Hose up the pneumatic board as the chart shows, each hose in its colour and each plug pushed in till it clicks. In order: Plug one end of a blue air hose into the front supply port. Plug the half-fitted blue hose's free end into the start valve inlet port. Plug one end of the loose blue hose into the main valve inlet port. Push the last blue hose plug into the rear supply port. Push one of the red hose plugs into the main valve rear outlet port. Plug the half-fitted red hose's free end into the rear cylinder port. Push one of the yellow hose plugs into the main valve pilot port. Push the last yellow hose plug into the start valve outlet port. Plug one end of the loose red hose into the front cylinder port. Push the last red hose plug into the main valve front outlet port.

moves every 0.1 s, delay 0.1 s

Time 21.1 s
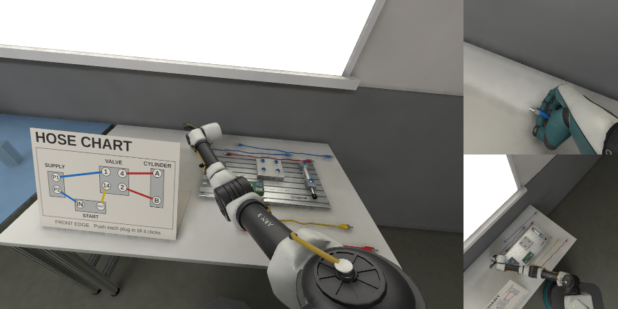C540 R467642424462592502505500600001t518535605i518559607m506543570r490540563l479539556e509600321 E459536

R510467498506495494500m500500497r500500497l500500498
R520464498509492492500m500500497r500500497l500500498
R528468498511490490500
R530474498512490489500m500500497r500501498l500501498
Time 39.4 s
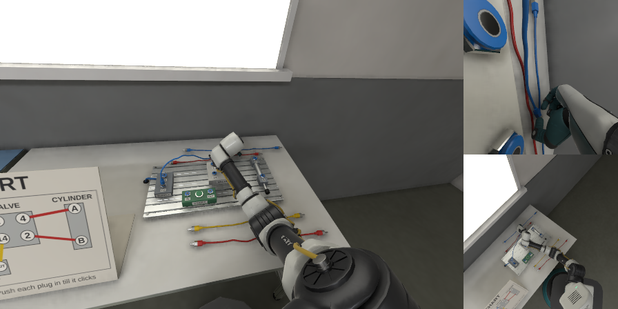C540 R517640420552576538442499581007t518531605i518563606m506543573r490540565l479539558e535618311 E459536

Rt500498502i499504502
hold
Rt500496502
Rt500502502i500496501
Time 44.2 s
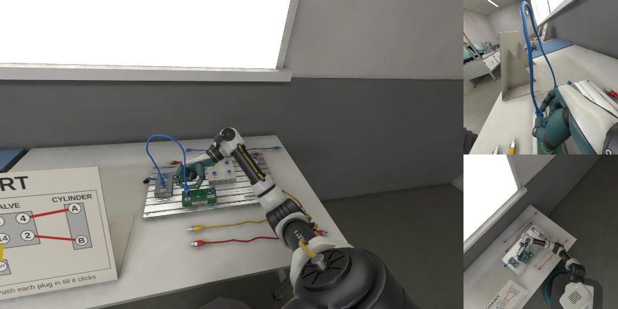C540 R470621344482559421402500522004t518533607i518559609m506545563r490542556l478541551e547613314 E459536

R500499500502500500500t503525482i506477482
R500501501504499501500t503526482i506476482
R500501501505499501500
R499501501504500501500t503526481
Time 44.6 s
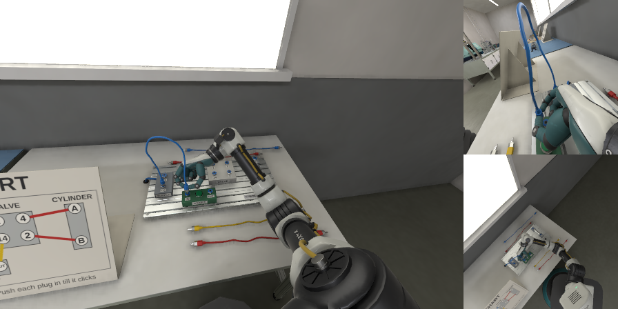C540 R470621344482561423402499522004t519533607i518559608m506545563r490542556l478541551e547613314 E459536

R499501501503500500500
R500501500503500500500
R500501499
R500503499
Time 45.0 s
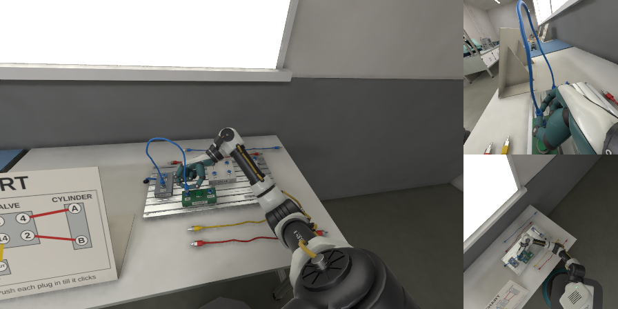C540 R470623345482564425402497521004t519533607i518559609m506545563r490542556l478541551e547614314 E459536

R500504499
R500505498
R500505498
R501507498
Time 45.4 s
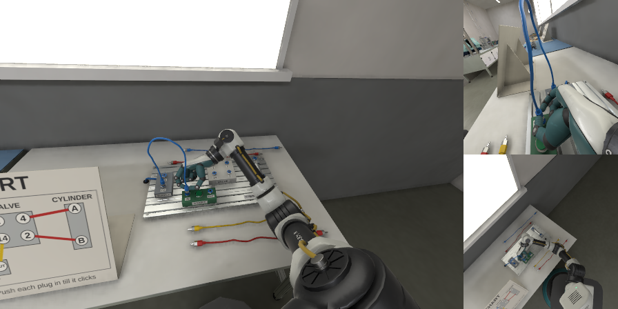C540 R470624345482565426402497521004t519533607i518559609m506545563r490542556l478541551e547614313 E459536

R501508498500500500500
R501507497
R502508497
R502509497
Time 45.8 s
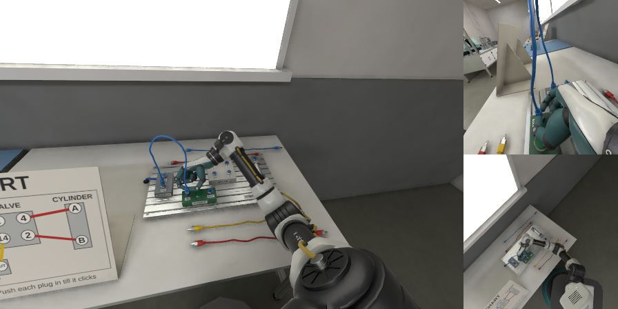C540 R470626346481565426402496521003t520534607i518559609m506545563r490542556l478541551e547615313 E459536

R502510497
R502511496
R502511495
R502511495
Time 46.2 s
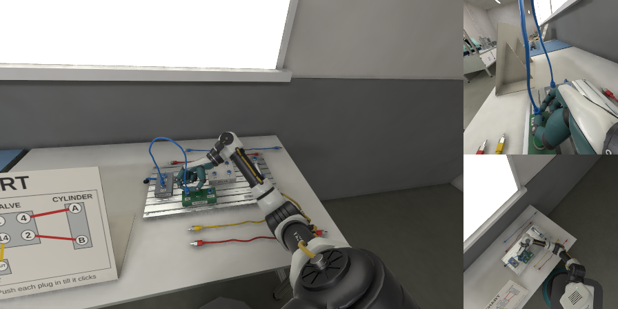C540 R470627346481565426402496522003t522534606i518559608m506545563r490542556l478541551e547615313 E459536

hold
hold
hold
Rt500524484i506475481
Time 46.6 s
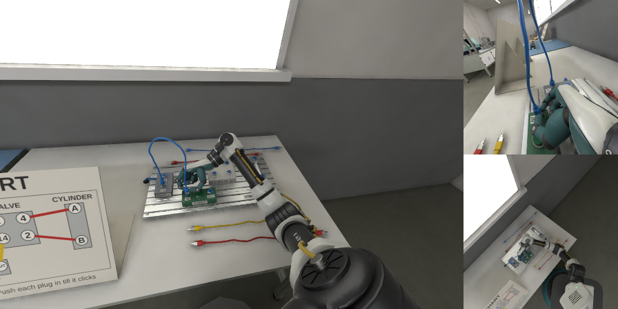C540 R470629346481565426402496522003t521535605i518560609m506545563r490542556l478541551e547615312 E459536

hold
hold
hold
hold
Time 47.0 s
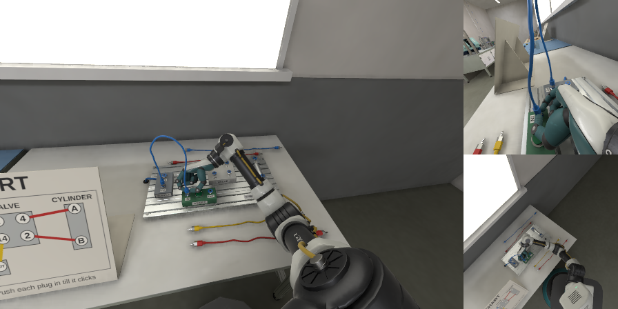C540 R471629346481565426402496522002t521535605i518560609m506545563r490542556l478541551e547615312 E459536

R501499496t499514493i503484491
R500496498t500501499i500498499
R499496499t500498500i499502500
R499496498t501495501i499504500
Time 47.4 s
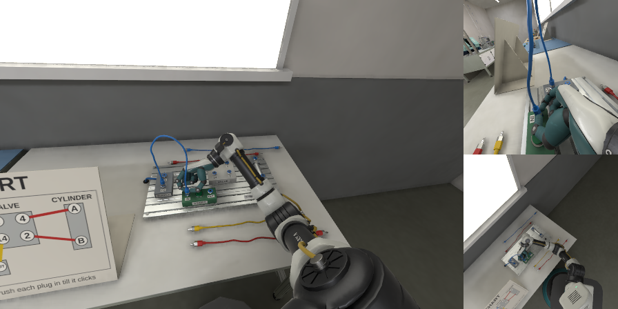C541 R471629346482565426402497522003t520535606i519560609m506545563r490542556l478541551e547615312 E459536

Rt500491500i499510499m500499502r500499502l500499501
Rt498492501i499508499m500499506r500499504l500499503
Rt497495500i499504499m500498507
Rt497499500m500499507r500499506l501499505
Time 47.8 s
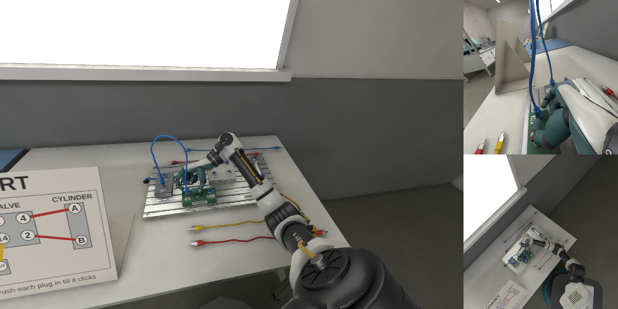C540 R470628346482565426402497521015t520526606i517569608m506544566r490541559l478540553e546615312 E459536

Rt498500500m500500506
R501497500t499499500i500501500r500499505l500500503
R502488507500502500500r500500502l500500502
R503479516501503499500t499499500m500500501r500500502l500500502
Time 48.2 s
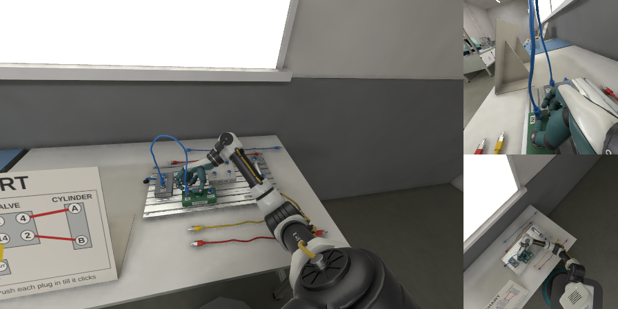C540 R471628347482565426402497522016t518525606i517569608m506544573r490540564l478540557e546615313 E459536

R501476526502507498500
R498479533503511496500
R495486536504515495500
R494492534505517494500
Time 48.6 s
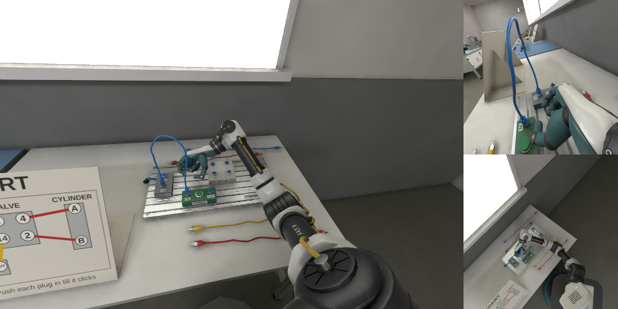C540 R471621356477567429405499530017t517525606i517569608m506543574r490540566l478540559e545610318 E459536

R493497532505518494500
R493499531506518494500
R493500531506518494500
R493501530505518494500
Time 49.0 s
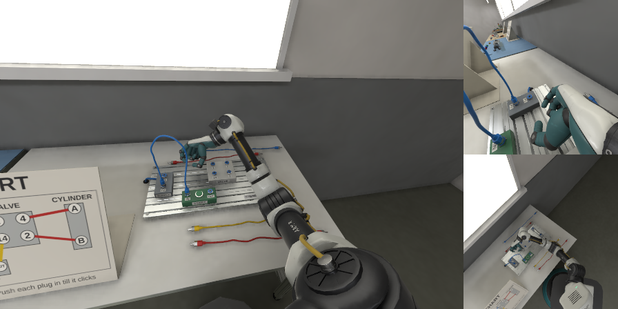C540 R468620372466574442416504555017t517525606i517570608m506543574r490540566l478540559e541608320 E459536

R492501530505518494500
R492502531506518494500
R492503530506518494500
R493503530505518494500
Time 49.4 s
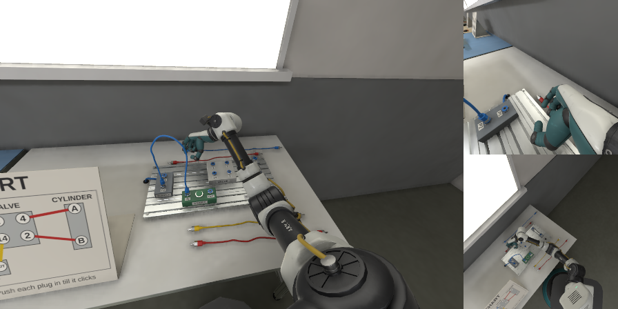C540 R465621386460580456433506574017t517525606i517570608m506543574r490540566l478540559e534608320 E459536

R492504530505518494500
R492505530506517494500
R492505529506517494500
R493505527505517495500
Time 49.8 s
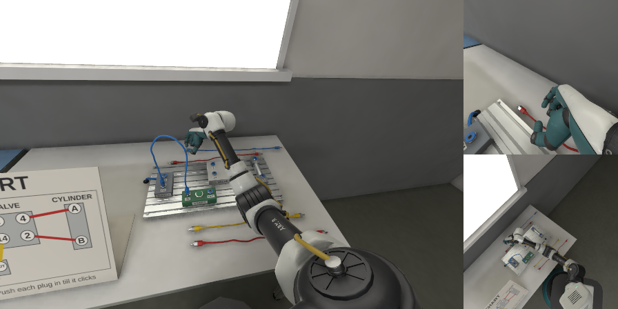C540 R462624399458586472453506588017t517525606i517570608m506543574r490540566l478540559e524606320 E459536

R493505525505515495500
R493506524504514495500
R493507523504513496500
R493508521504511496500
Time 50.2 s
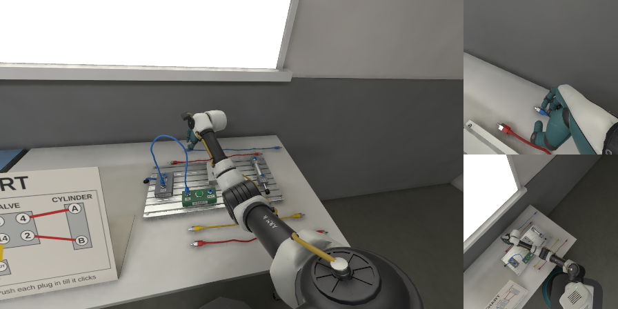C540 R459626411459590485472504596017t517525606i517570608m506543574r490540566l478540559e515603321 E459536

R495510516504509496500
R496512511503508497500
R498513506502506498500
R499512501501504499500
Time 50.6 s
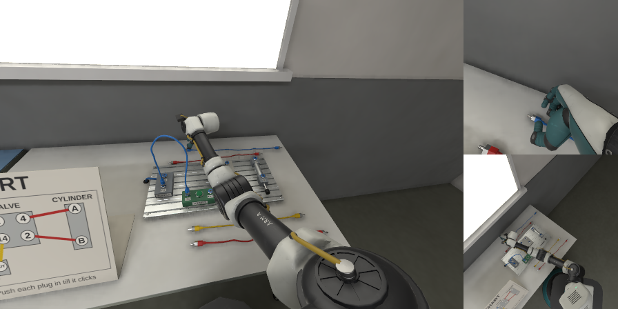C540 R458631418461592493484501599017t517525606i517570608m506543574r490540566l478540559e508599322 E459536

R500507499
hold
hold
hold
R500504498t500502500i500497499
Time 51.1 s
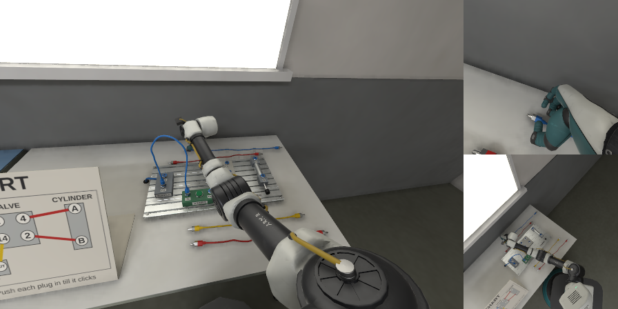C540 R458634418462592495487500599017t517525606i517570608m506543574r490540566l478540559e507599321 E459536

R500510498500501500500t501509497i502490496m500500498r500500498l501500499
R500513497t501503499i501496498m499500500r500499500l501500500
R500511497t501511496i502491496m500500498r500500498l501500499
R500509498t500498501i500500501m500500501r500500501l500500501
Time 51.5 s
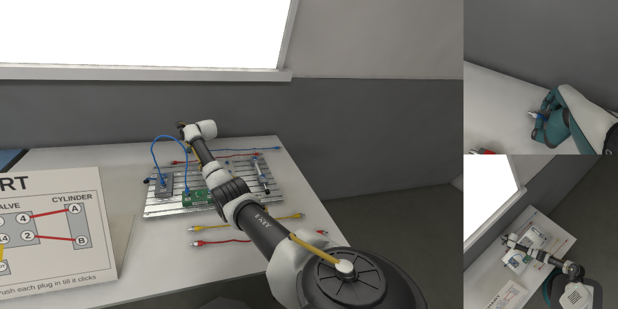C540 R458639418462592495487500599008t518530605i518563605m506543573r490540565l479540559e507600320 E459536

R500507498501501500500t501505498i501493498m500500499r500501499l500500499
R499505498t500495503i499505503m500500502r500500501l500499501
R499504498r500500501
Rt499496502i498506503l500500501
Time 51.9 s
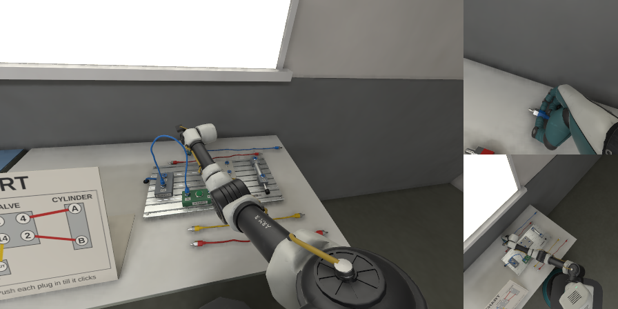C540 R458642418462592496488500599006t518531605i519562606m506543573r490540565l479539559e507601320 E459536

Ri499502501
hold
Rt500504500i501495500
hold
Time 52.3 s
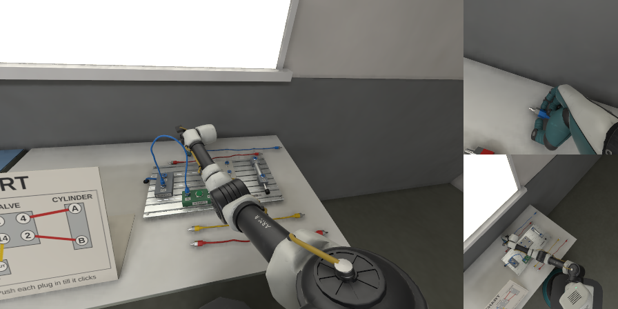C540 R458643418462592496488500599010t518529606i517565608m506543574r490540566l479539559e507601320 E459536

Ri501495500
Rt500503500i501495500
Rt500499500i500499500
Rt500506497i501492496m500500498r500500499l500500499
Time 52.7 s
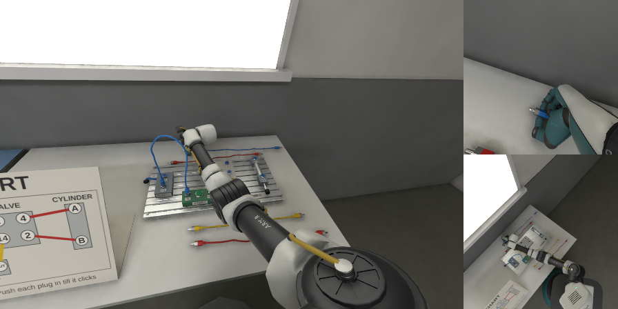C540 R458643418462592496488500599004t518532607i519560608m506543574r490540566l479539559e507601320 E459536

Rt501514492i502485490m500500497r500500497l500500497
Rt502521488i504481486m500500497l501500497
R501490498501499500500t502515492i502485491m500500497r500500497
R503477498504497499500t502513495i499487494m500500497r500500497l501501498
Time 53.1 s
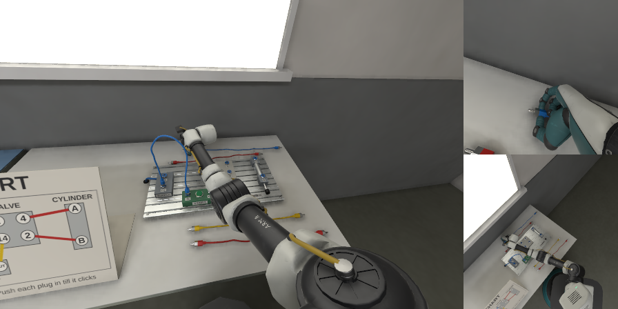C540 R458643418462592496488500599001t517534605i521558606m506543571r490540563l479539557e507601320 E459536

R508464498508495496500t502508497i501491497m500500497l501501498
R516459496511492494500t502509496m500500497r500500497l500500498
R522460496513490493500t502510495i502489494m500500497r500500497l500500498
R524467495514489492500t502513493i503487492m500500497l500500498
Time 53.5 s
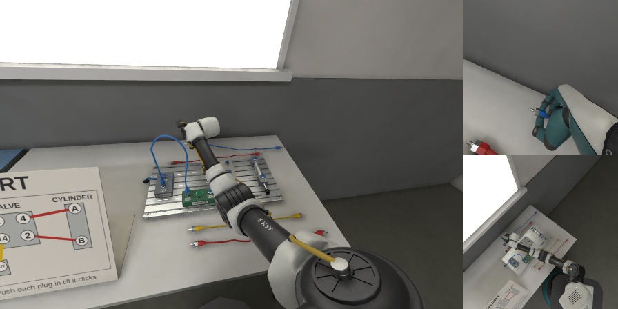C540 R461632418466594502482491598002t518534606i518559608m506543568r490540561l479540555e511604319 E459536

R522474495514489491500t501515492i503485491m500500497r500501497l500501498
R519479494514489491500t502517491i503483489l500501498
R518481493514488491500t502516491m500501498
R517483492514488490500t503511495i501488493m500501498r500501498l500501498
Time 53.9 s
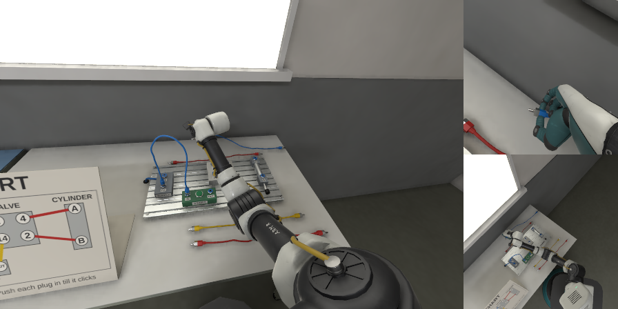C540 R471620417478596518463474589001t517534605i519558608m506544564r490541557l478541552e519609317 E459536

R517484492514489490500t502508496i501490495
R515486492514489490500m500501499r499501499
R514487492513489490500r499502500
R513488491513489490500
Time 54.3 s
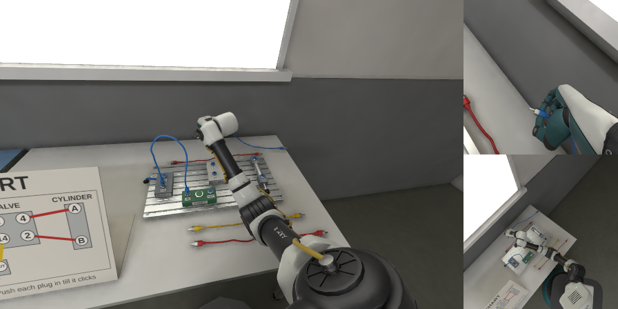C540 R478615414487593534445464576003t518534606i518559608m506545562r490542555l478542550e528613315 E459536

R512489490513489490500
R511490490513489490500
R510490489513488490500
R509491489513488490500
